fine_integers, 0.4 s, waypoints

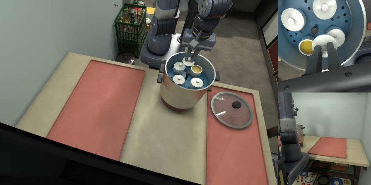R 350 161 286, -1 -1 -100, 0 -100 1, 14. Base. Camera 835 60 738, -50 -12 -86, -25 97 1
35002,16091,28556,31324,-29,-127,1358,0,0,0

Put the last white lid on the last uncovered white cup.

33353,21400,25253,31346,-28,-119,0,-8,6,1
